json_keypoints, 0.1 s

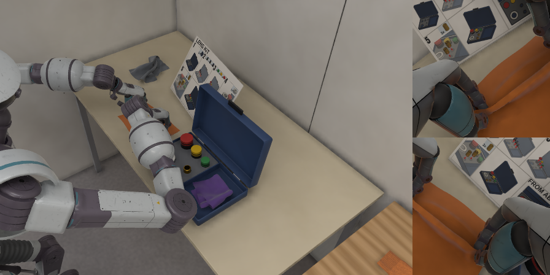R 703 92 34, -1 0 -100, 99 11 -1, 0, tips 22 51 151, 29 69 154, 6 66 152. L 717 285 19, 0 0 -100, -99 17 0, 0, tips 22 -50 151, 30 -68 153, 6 -69 152. Base. Camera 63 -968 1263, 46 53 -72, 77 -64 2
{"right": {"points": [703.8, 91.8, 154.1, 692.6, 90.4, 34.3, 712.5, 92.6, 34.0], "thumb": [21.6, 51.1, 151.5], "index": [29.4, 69.1, 153.9], "middle": [6.3, 65.7, 152.5]}, "left": {"points": [716.6, 285.1, 139.1, 707.1, 287.1, 19.1, 726.8, 283.7, 19.2], "thumb": [21.7, -50.2, 150.9], "index": [30.0, -68.0, 153.4], "middle": [5.7, -68.9, 152.0]}, "base": [0.0, 0.0, 0.000]}

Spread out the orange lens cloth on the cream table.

{"right": {"points": [703.9, 91.8, 156.7, 692.6, 90.4, 36.8, 712.5, 92.6, 36.5], "thumb": [23.2, 66.9, 145.4], "index": [29.2, 57.1, 149.4], "middle": [6.5, 64.0, 151.6]}, "left": {"points": [716.8, 284.9, 139.6, 707.1, 287.2, 19.6, 726.8, 283.8, 19.6], "thumb": [23.7, -64.1, 145.9], "index": [29.4, -57.2, 149.2], "middle": [5.7, -66.1, 151.1]}, "base": [0.0, 0.1, 0.000]}
